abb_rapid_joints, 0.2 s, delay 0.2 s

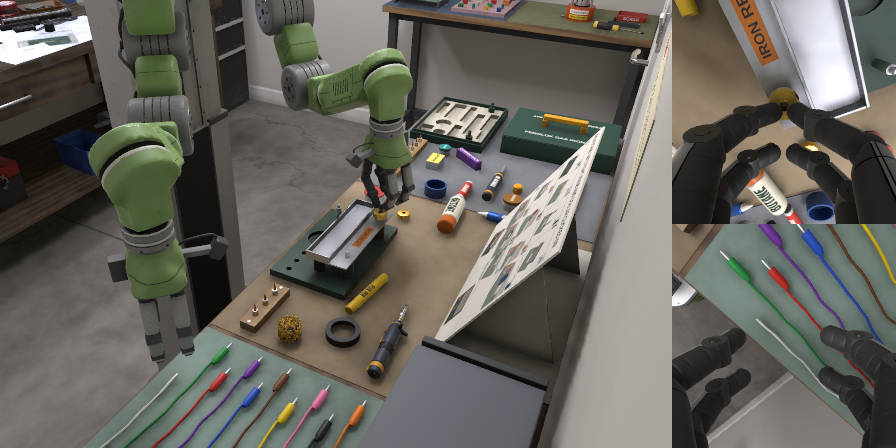R joints 50 -25 71 67 119 149 111, 320 -480 993, 0 0 -100, 75 -66 0, 56, tips 18 -36 147, 18 36 147, -18 36 147, -18 -36 146. L joints -31 -8 33 92 102 163 112, 407 25 958, 3 7 -100, -92 40 0, 3, tips 19 10 147, 18 -9 147, -18 -10 147, -18 10 147. Torso joints 817. Base. Camera 792 -871 1551, -40 73 -56, 87 49 1
T_ROB_R: MoveAbsJ [49.8,-25.3,70.9,67.4,119.4,148.8,111.0], vmax, fine, tool0;
T_ROB_R: g_MoveTo 55.6;
T_ROB_R: Set_thumb [18.4,-36.0,146.8];
T_ROB_R: Set_index [18.4,35.6,146.8];
T_ROB_R: Set_middle [-18.4,36.2,146.5];
T_ROB_R: Set_ring [-18.4,-36.0,146.4];
T_ROB_L: MoveAbsJ [-30.9,-7.9,33.5,91.9,101.6,162.8,111.9], vmax, fine, tool0;
T_ROB_L: g_MoveTo 3.0;
T_ROB_L: Set_thumb [18.7,9.6,146.9];
T_ROB_L: Set_index [18.4,-9.4,146.9];
T_ROB_L: Set_middle [-18.4,-9.9,146.7];
T_ROB_L: Set_ring [-18.4,9.7,146.6];
Set_torso [816.6];
Set_base [0.0,0.0,0.0];

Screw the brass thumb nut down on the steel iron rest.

T_ROB_R: MoveAbsJ [49.7,-24.9,70.7,67.2,119.4,148.7,111.2], vmax, fine, tool0;
T_ROB_R: g_MoveTo 55.5;
T_ROB_R: Set_thumb [18.4,-35.4,146.8];
T_ROB_R: Set_index [18.4,35.5,146.9];
T_ROB_R: Set_middle [-18.4,36.3,146.5];
T_ROB_R: Set_ring [-18.4,-35.6,147.1];
T_ROB_L: MoveAbsJ [-30.8,-6.9,30.6,92.0,104.1,160.6,131.7], vmax, fine, tool0;
T_ROB_L: Set_thumb [18.7,9.7,147.1];
T_ROB_L: Set_index [18.4,-9.2,146.9];
T_ROB_L: Set_middle [-18.4,-9.8,146.8];
T_ROB_L: Set_ring [-18.4,9.9,146.6];
Set_base [-0.1,-0.1,0.0];
